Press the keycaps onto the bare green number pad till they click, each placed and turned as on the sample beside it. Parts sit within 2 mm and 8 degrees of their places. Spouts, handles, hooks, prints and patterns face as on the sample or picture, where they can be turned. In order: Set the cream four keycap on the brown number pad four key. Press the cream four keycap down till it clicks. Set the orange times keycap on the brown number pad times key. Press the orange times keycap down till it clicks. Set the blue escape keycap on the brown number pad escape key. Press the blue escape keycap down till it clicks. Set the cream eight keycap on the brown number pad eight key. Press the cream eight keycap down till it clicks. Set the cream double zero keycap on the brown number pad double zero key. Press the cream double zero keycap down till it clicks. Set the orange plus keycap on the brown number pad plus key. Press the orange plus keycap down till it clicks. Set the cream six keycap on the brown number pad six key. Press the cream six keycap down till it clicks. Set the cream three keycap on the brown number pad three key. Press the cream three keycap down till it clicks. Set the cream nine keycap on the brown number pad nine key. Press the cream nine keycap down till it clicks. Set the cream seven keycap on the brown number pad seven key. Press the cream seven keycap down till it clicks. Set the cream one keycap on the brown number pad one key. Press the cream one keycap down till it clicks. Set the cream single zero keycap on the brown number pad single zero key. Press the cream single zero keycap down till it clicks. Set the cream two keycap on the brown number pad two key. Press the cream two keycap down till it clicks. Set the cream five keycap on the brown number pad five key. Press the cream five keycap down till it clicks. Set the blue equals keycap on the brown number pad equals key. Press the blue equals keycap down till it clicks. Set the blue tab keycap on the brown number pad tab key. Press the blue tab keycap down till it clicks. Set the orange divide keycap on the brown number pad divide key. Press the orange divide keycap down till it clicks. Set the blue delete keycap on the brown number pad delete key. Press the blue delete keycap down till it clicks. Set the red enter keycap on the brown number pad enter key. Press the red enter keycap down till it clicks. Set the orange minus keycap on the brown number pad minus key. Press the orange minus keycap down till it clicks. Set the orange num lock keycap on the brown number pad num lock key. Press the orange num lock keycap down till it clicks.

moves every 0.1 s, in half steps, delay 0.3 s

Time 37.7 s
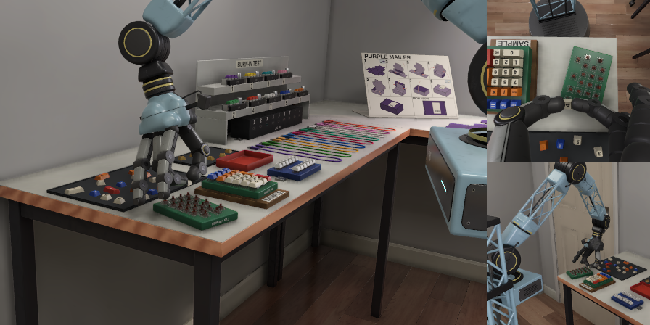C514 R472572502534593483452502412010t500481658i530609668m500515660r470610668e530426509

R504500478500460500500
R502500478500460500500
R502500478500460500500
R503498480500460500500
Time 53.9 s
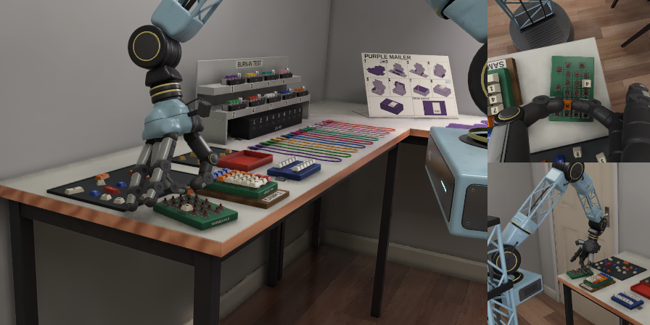C514 R474575494527593475431500428011t500481658i530612667m500515660r470611668e531424508

R502510500
R500506500
R500504500
hold
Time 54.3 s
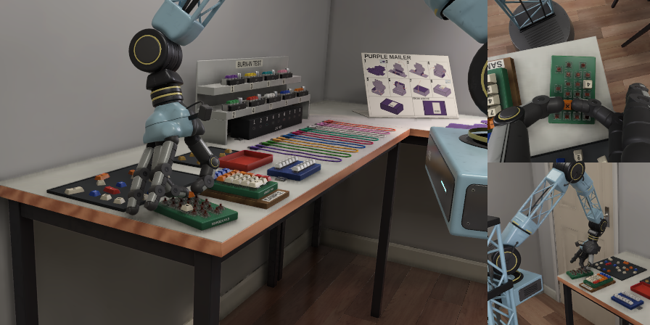C514 R474576494527593474431500428011t500481658i530612667m500515660r470611668e531425509

hold
hold
hold
hold
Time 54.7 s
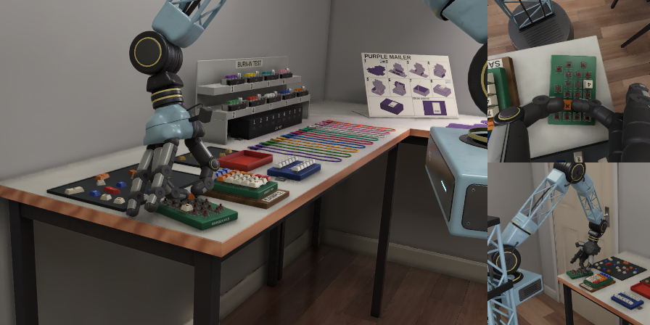C514 R474577494527593474431500428011t500481657i530612667m500515660r470611668e530425509

hold
R502502498
hold
R502500498
hold
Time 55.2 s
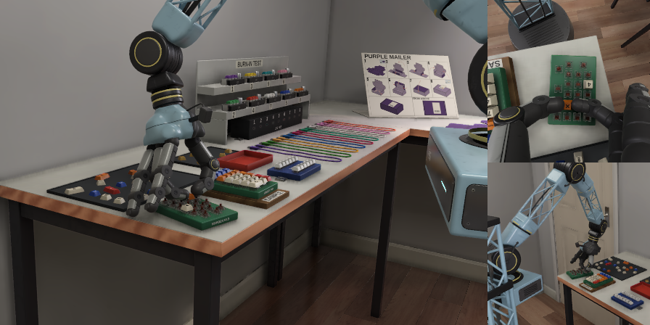C514 R474577494527593474431500428011t500481657i530612667m500515660r470611668e530425509

hold
Rm500498499
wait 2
R500496500
R500492500
R500488500t500502500
R498488502m500499500r500499500
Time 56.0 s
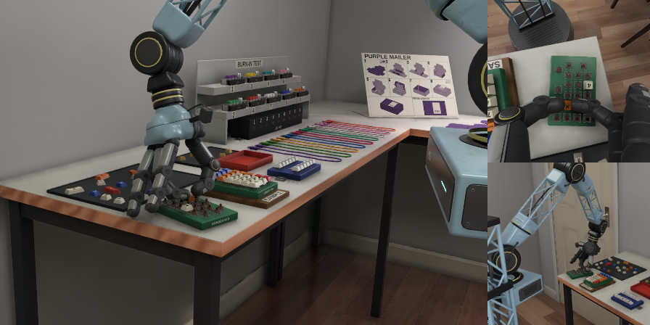C514 R475577494527593474431500428009t500481657i530612667m500513659r470611668e531425509

R496490504
R496494504t500502501i500513490m500499502r500514489
Rt500504501m500497502
Rt500505501m500496501
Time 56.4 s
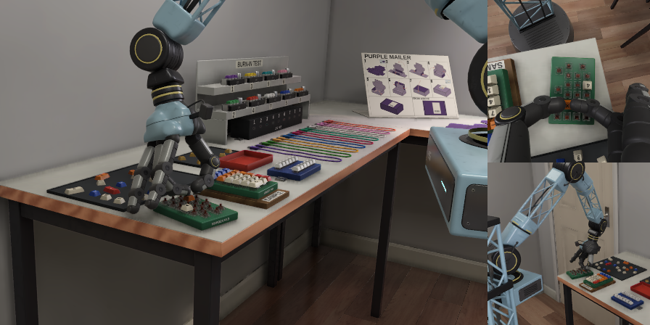C514 R474575494527593474431500428005t500483657i530612667m500512659r470610668e532424508

Rt500505500m500496500
R500502498t500505500
R500506496t500501499m500498498
R500510496t500501499i500499501m500496498r500496504
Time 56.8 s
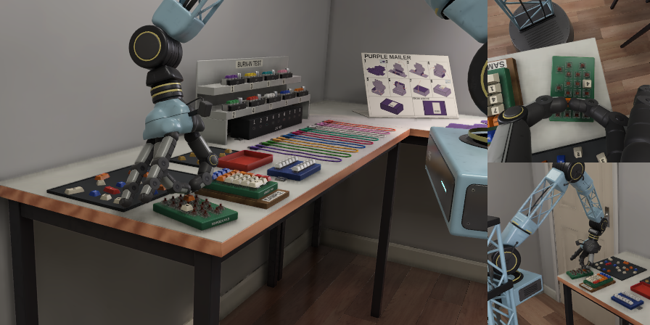C514 R474575494527593474431500428000t500487658i530623659m500509660r470624658e532424508

R500514500i500496503m500495498r500493506
R500514500i500495504r500493506
R500512500i500496503
R500514500t500502499i500494504m500495497r500497502
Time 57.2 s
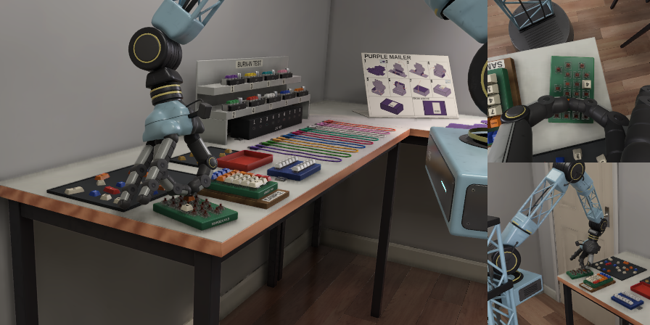C514 R474576494527593474431500428000t500488658i530623658m500508660r470624658e531424508

R500516500t500504498i500492506m500492496r500495504
R502516500i500492506r500492506
Ri500492505r500492505
Ri500492505r500495503
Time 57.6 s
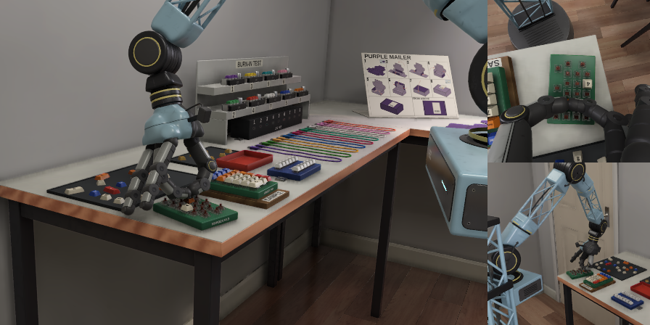C514 R474577494527593474431500428000t500489656i530617663m500507659r470617664e530425509

Ri500492505r500495503
R500506500t500503500m500493498r500496502
R498492502500504500500t500499501i500504498m500499500r500503498
R494478506500512500500t500493502i500514490m500508501r500514490
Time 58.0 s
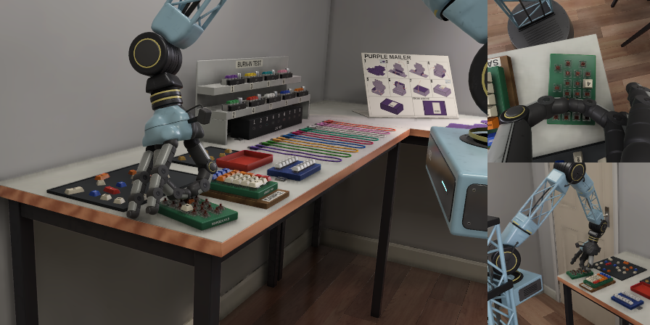C514 R474578494527593474431500428000t500489656i530606671m500507658r470608670e530426509

R489474513500524500500t500490502i500519486m500512501r500516489
R483482519500534498500t500492501i500516487r500514489
R482494521500538498500i500510492
R481498519500538500500
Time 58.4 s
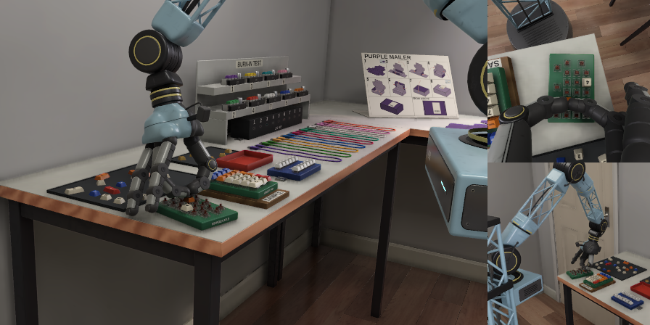C514 R473575495525593473427500432002t500485657i530611667m500511659r470614666e532424508

R483498519500538500500m500501500r500504497
R481498519500538500500
R482500521500538500500r500502498
R481500519500536500500
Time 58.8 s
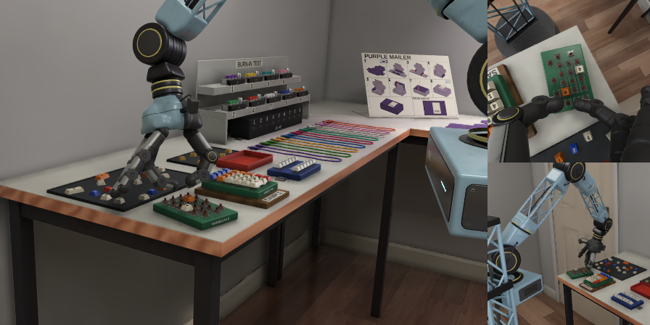C514 R469573498519593468413501450016t500479658i530625657m500519660r470622660e533424510

R481498519500536500500
R481498519500538500500
R482498521500538500500
R482500521500538500500
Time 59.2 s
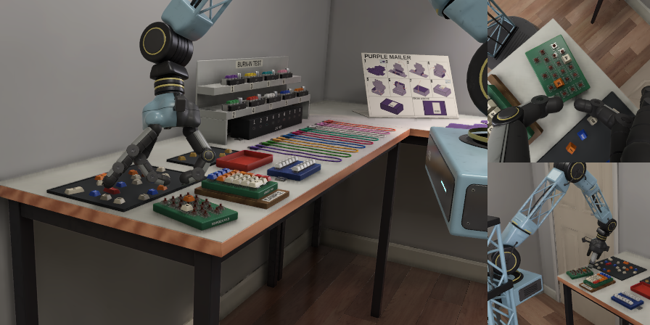C514 R465573502510593464403501475017t500479658i530625657m500519660r470625657e534424511

R481500519500536500500
R481498519500536500500
R481498519500538502500
R482500521500538502500
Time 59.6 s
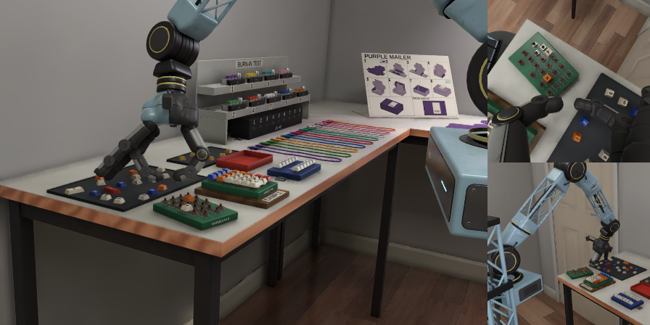C514 R461573506501593462400502502017t500479658i530625657m500519660r470625657e536423512

R482498521500538500500
R482498521500538500500
R481500519502538500500
R483502517500536500500
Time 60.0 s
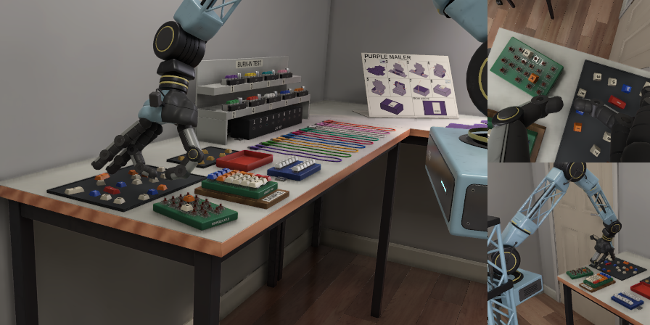C514 R457573511489592464405502532017t500479658i530625657m500519660r470625657e537422512

R485510515500530500500
R489520515500524500500
R493526509500514500500
R496524502
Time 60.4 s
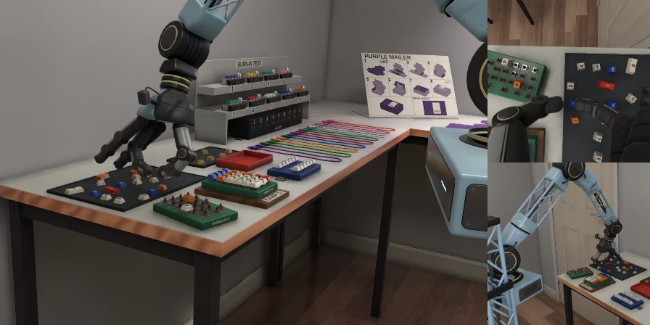C514 R453573515482593467415502553017t500479658i530625657m500519660r470625657e537421511

hold
hold
R500500500
hold
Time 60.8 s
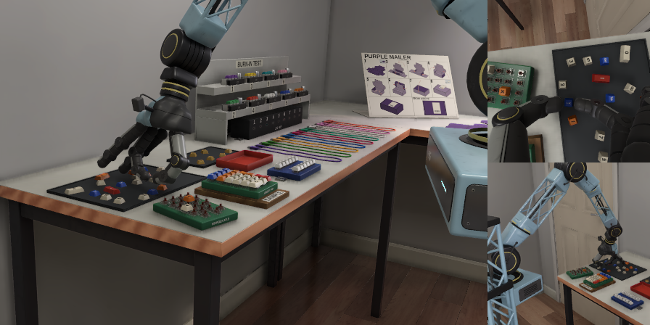C514 R451578517478593469422502562017t500479658i530625657m500519660r470625657e535424513

hold
hold
R500508500504500504500
R498518500504498506500
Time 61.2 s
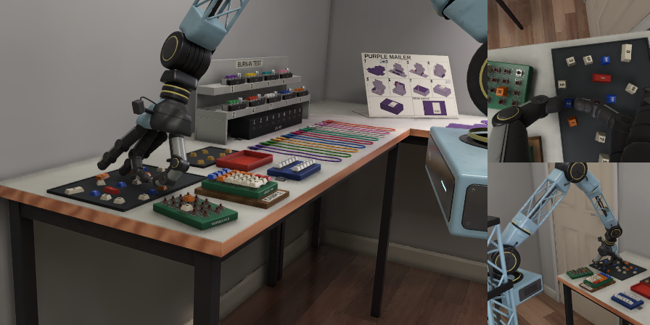C514 R451578517478593469422502562017t500479658i530625657m500519660r470625657e535424513

R500520500504498504500
R498516500
R496508502
R492502505
